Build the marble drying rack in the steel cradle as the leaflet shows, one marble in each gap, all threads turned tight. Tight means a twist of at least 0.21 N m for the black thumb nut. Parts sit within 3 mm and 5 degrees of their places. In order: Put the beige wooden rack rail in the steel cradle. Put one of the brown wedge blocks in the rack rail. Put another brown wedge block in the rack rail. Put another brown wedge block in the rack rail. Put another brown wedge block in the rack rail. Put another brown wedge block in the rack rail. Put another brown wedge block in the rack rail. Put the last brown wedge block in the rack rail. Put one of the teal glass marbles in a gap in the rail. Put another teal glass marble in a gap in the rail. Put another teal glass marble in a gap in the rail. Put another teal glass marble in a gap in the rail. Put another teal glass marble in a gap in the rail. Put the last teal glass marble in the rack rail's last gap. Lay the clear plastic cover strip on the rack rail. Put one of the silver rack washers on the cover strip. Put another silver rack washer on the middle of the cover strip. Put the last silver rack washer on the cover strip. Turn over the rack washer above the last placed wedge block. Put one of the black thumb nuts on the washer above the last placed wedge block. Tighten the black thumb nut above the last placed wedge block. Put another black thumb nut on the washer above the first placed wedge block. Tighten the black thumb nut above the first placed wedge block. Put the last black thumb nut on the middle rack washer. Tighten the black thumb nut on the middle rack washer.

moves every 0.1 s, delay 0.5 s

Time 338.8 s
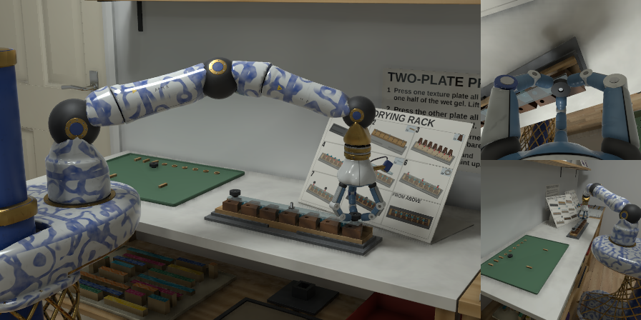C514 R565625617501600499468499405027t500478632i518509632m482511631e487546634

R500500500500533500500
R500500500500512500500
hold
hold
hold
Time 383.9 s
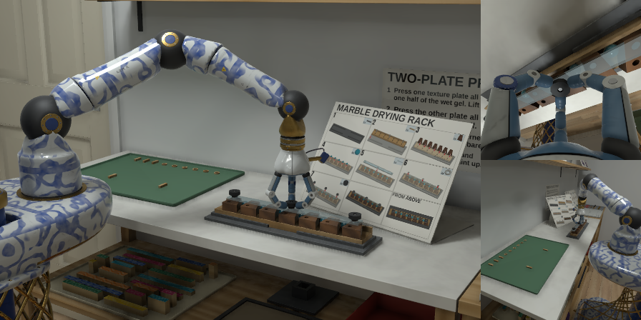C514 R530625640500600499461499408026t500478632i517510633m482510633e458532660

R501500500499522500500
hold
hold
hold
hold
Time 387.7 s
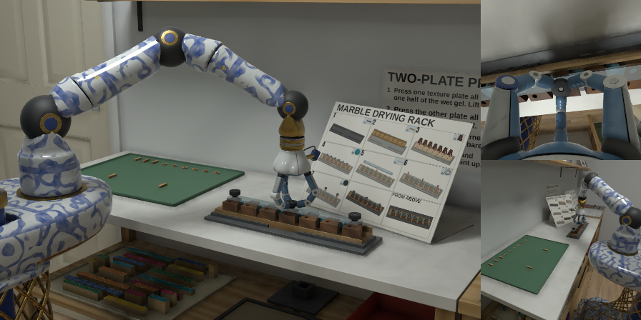C514 R530626641500600500516500401024t500480631i518509631m484510631e458531658

R499501500500538500500
R499501500500524500500i488503496m505490496
R499501500500509500500i487505496m504489496
hold
Ri486507495m503487495
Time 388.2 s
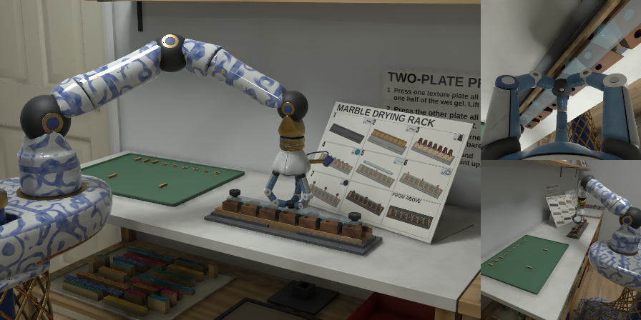C514 R530626641500600500445500416023t500480631i519505630m485512630e457535663

hold
Rt500504498i493501497m502492497
R499500501t500501500i499500500m501499500
R499499501t500499500i501500500m500501500
Rt500498500i501501500m499501500
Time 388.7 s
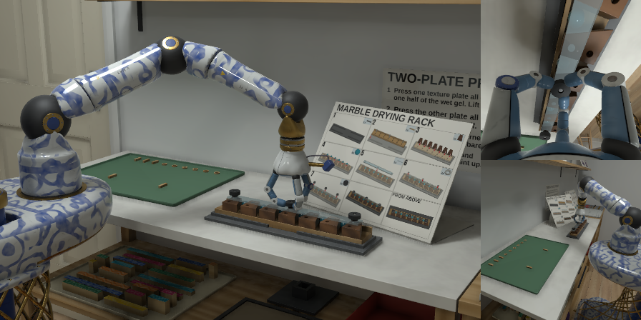C514 R530626641500600500424500435023t500481631i519503630m486514630e457535664

R500495500t500498500i501501500m498501500
R500487500t500497500i501502500m498501500
R499480499500497500500t500493500i506507500m493502500
R498476497500490500500t500489503i510511505m487504506
R497475494500481500500t500487508i511512509m485504509
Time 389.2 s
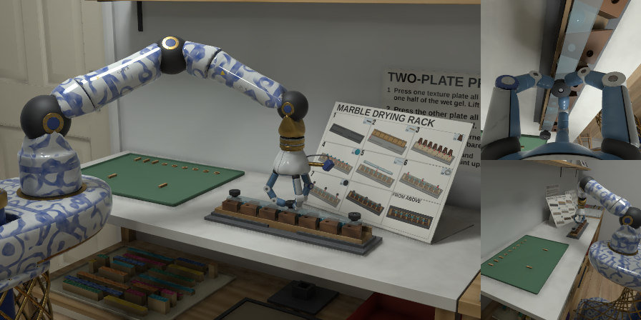C514 R530626641500600500424500435026t500479632i521503631m485514631e457535664

R495475492500472500500t500490507
R494476491500467500500i504505504m494501504
R493476491500465500500t500497502
R493477490500465501500
R494477490500466501500i500501500m499500500e493486491
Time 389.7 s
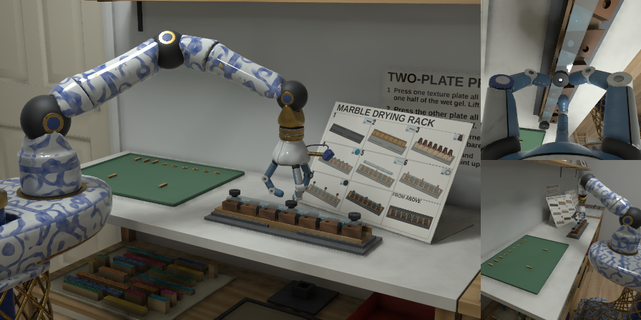C514 R529616640501600500435500424048t500468635i529514635m474518636e455529662

R495479492500470500500t500501499
R496484494500476500500t500501499
R497490496500484500500
R499495498
hold
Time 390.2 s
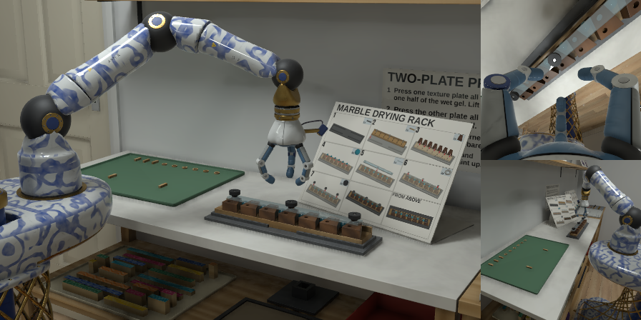C514 R526604635500600500487500401060t500462640i533518639m468519639e451519657

R500500500500500501500
hold
hold
R495510498500503500500
R490522496500506500500
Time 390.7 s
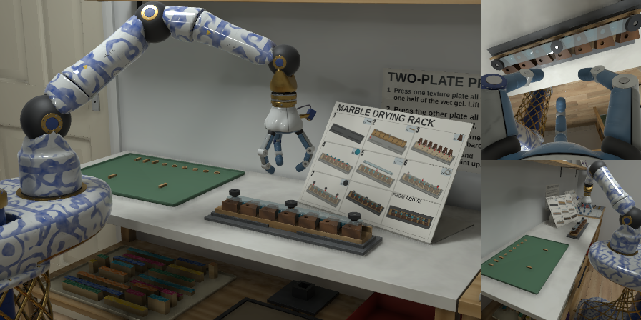C514 R525598633500600500518500402060t500463639i533519639m467519639e449515654

R486532495500509500500
R484538494500511500500
R487538495500509500500
R492534497500505500500
R496528499500502500500
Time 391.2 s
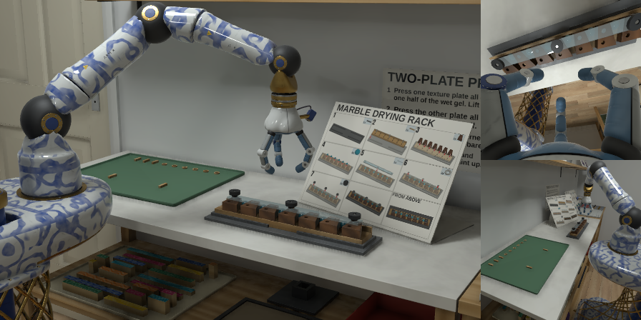C514 R523601632500600500515500401060t500463639i533519639m467519639e449516655

R498522500500501499500
R499516500
R500510500
R500505500
R500504499t500499501
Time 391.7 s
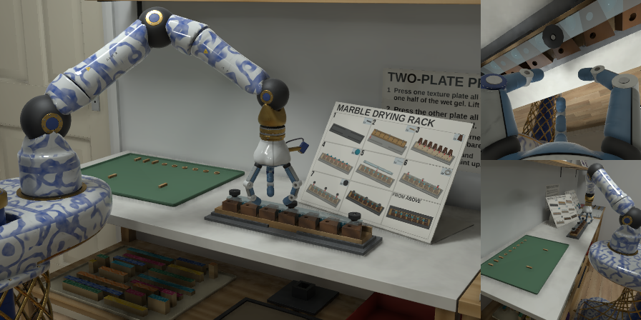C514 R517620630499600500501500400060t500463639i533519639m467519639e452520657

hold
hold
Rt500499502
hold
hold
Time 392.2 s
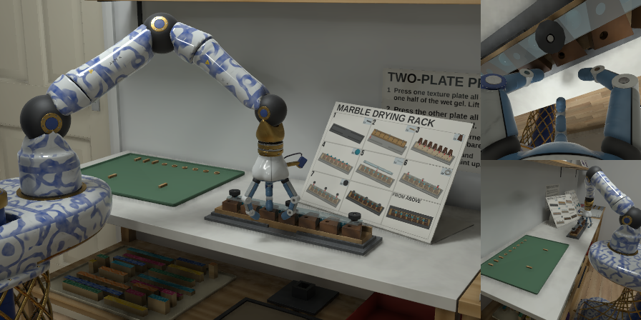C514 R517626630500600501501501400059t500463638i533519639m467519639e453522656

hold
Rt500499502
hold
hold
hold
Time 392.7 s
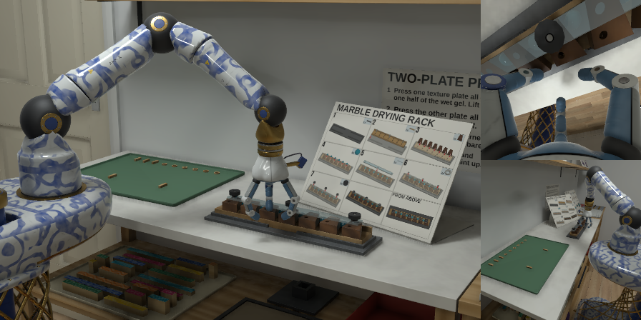C514 R517626629500600501501501400060t500462639i533519639m467519639e453522656

hold
R500503500
R500502500
R500500501
R501498501
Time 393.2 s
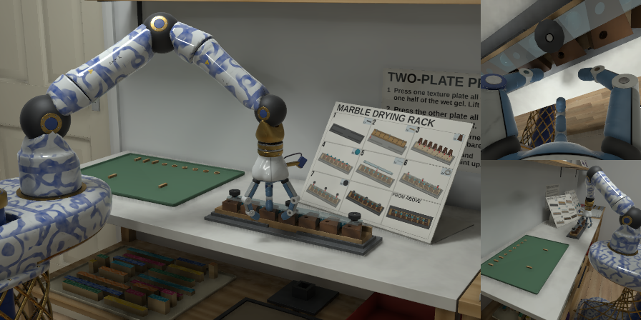C514 R517626629500600502501502400060t500462639i533519639m467519639e453522656

R501494501
R500485500
R500476500t500500499
R504469501499497500500t500501499
R509464503500494500500
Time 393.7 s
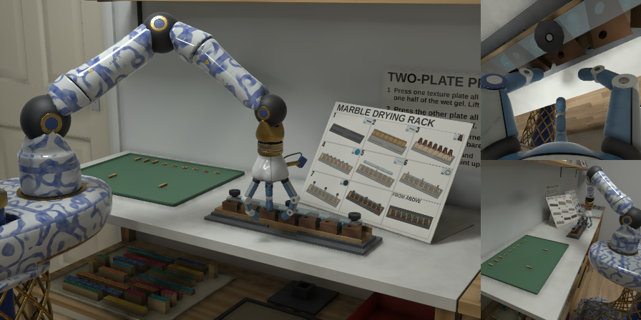C514 R517626630500600501501501400060t500462640i533519639m467519639e453521656

R513461505500492501500
R515462505500490501500
R513470505500491500500
R509480503500494500500
R505489502500497500500
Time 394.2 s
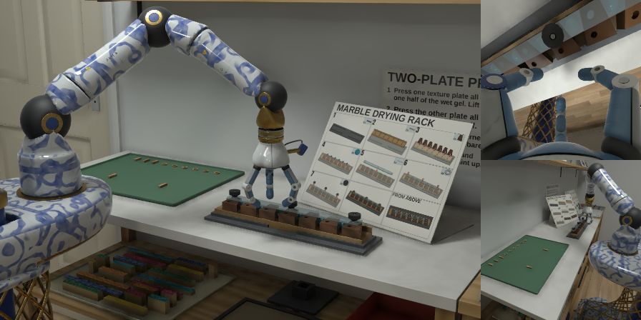C514 R518614630501600500504500400060t500462640i533519639m467519639e449516656

hold
hold
R500500500
R499502500
R495510498500503500500
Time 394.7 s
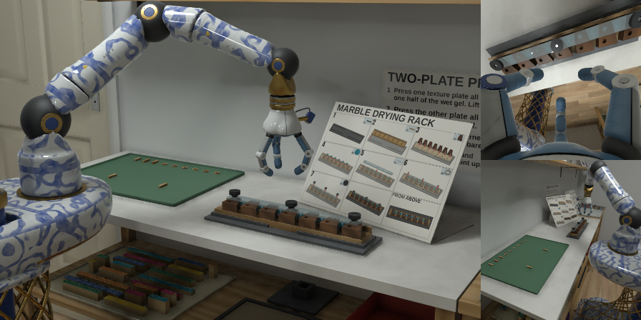C514 R525598632500600500518500402060t500462640i533519639m467519639e449515653

R491521496500506500500e500504507
R487531495500509500500
R485538494500511500500
R487538495500509500500
R492534497500505500500
R496529499
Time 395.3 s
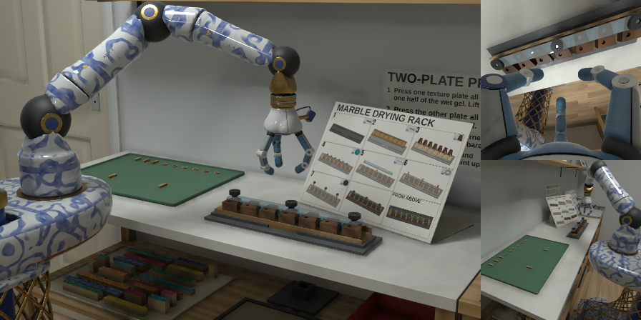C514 R523603632500600500514500401060t500462640i533519639m467519639e449515655

R498522499
R499516499
R500511500
R500506500
hold
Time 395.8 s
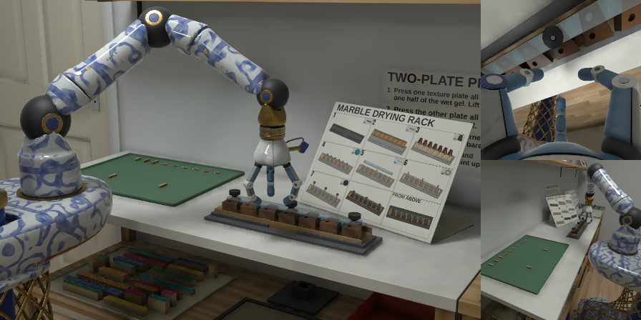C514 R517622630500600500501500400060t500462640i533519639m467519639e452520657

Rt500499501
R500503499
Rt500499501
Rt500499501
R500502500
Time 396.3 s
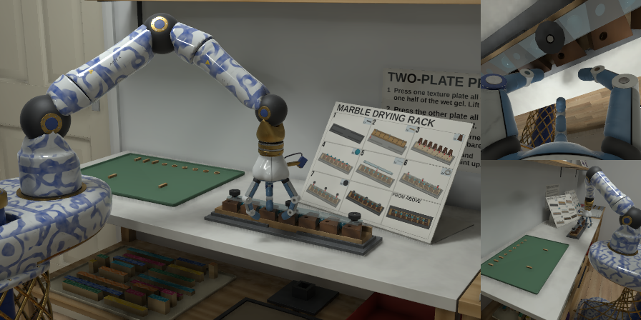C514 R517626630500600501501501400060t500463639i533519639m467519639e453522656

R500500500
R500497500
R500493500
R500485500
R501477500
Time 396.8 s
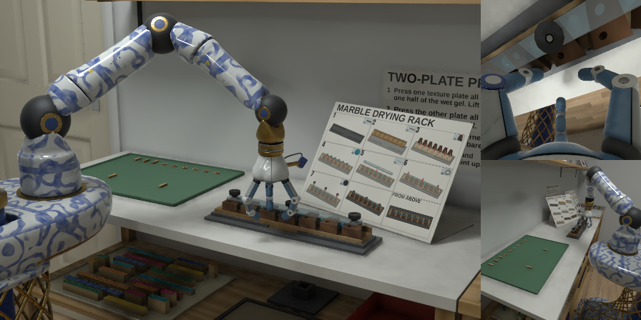C514 R517626629500600501501501400060t500462639i533519639m467519639e453522656

R504469502499497500500t500501500
R509463504500495500500
R513461505500492500500
R515462505500490501500
R512470505500491501500
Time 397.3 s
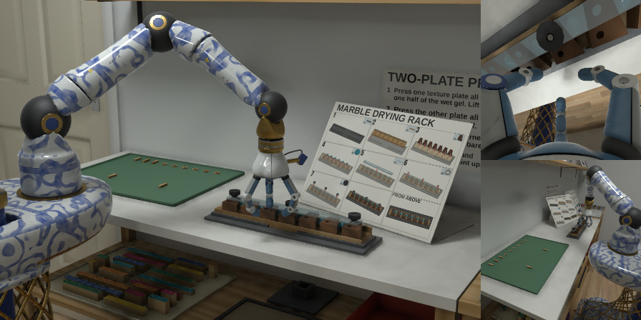C514 R517620629500600500501500400061t500461640i533519639m467519639e451519656

R509479504500494500500
R505489502500497500500
hold
hold
hold
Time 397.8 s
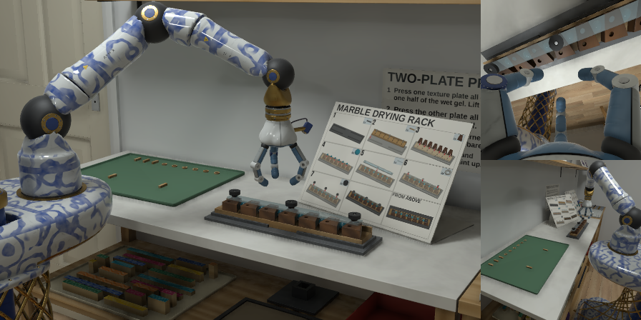C514 R523601632500600500515500401060t500462640i533519639m467519639e449515654

hold
hold
hold
hold
hold
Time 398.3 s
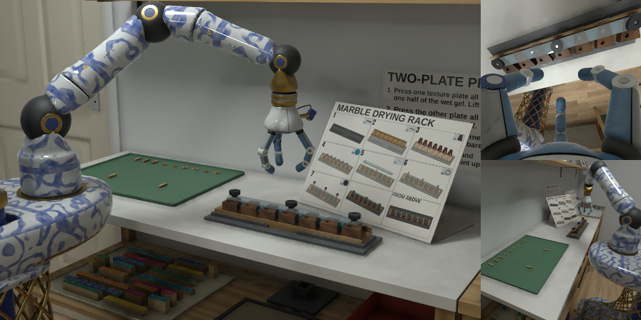C514 R525598633500600500518500402060t500462640i533519639m467519639e449515654

hold
hold
hold
hold
hold
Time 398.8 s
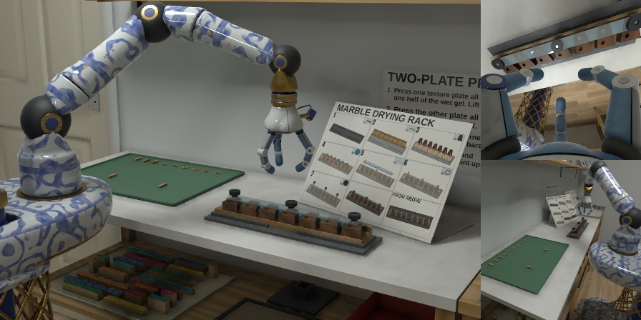C514 R525598633500600500518500402060t500462640i533519639m467519639e449515654

hold
hold
hold
hold
hold
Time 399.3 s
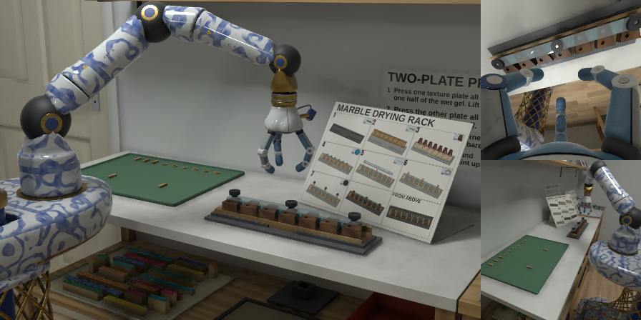C514 R525598633500600500518500402060t500462640i533519639m467519639e449515654

done
